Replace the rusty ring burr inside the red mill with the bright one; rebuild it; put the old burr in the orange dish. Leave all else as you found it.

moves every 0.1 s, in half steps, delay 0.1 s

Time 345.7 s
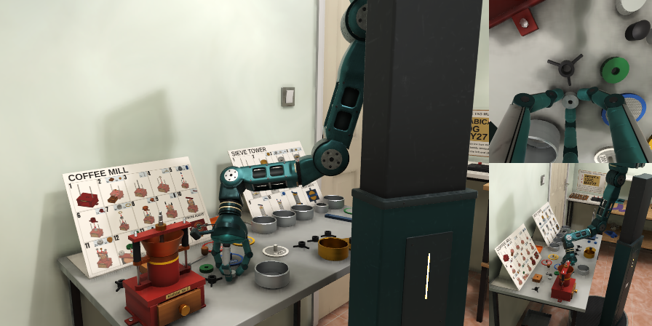C510 R488614488500600501516499599027t500478652i519511652m482511652e554539498

R497446497497502500500t500495500i505503500
R492422491496504501500
R483404485493508501500
R475396477490510501500
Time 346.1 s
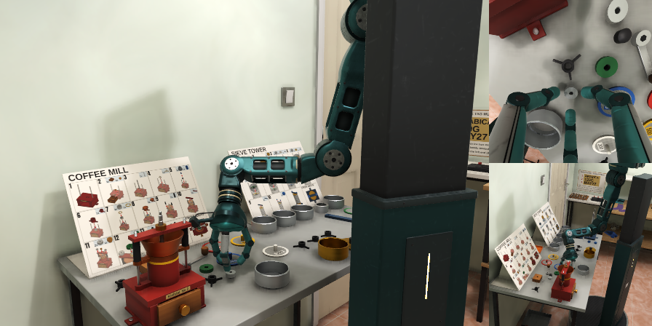C510 R487604487500600499518501598040t500471652i525514652m476514652e556540498

R468394469489514503500
R467394468489516503500
R467394468487516501500
R467394468487516504500
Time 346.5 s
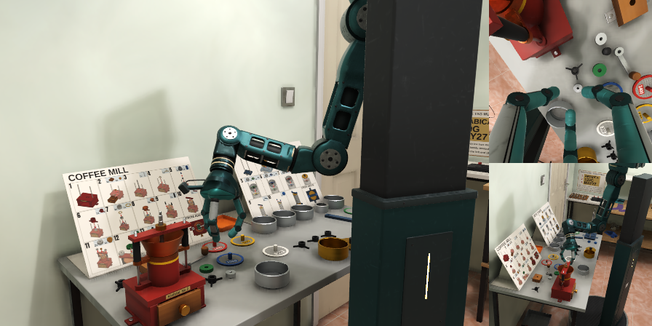C510 R481582481497600492527509596041t500471652i525515652m475514652e552539498

R463400464487518504500
R455412455487522504500
R445430445487528504500
R438450435489534505500
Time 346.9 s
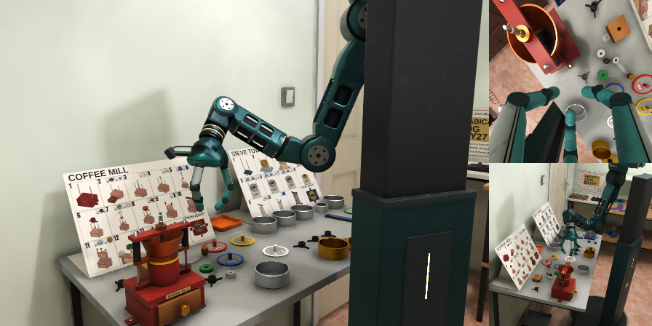C510 R473561473493598484539518591041t500471652i525515652m475514652e544536497

R434468430490538507500
R434478430491538508500
R437488436493536507500
R442502442493534507500
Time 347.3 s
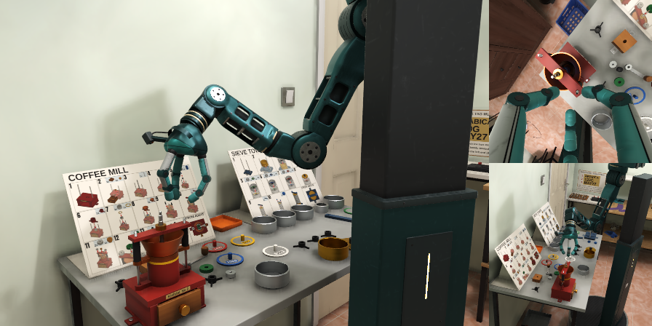C510 R460553459484597479559526576041t500471652i525515652m475514652e537533492

R459522456494526505500
R479544478498514504500
R494554497
R500550503
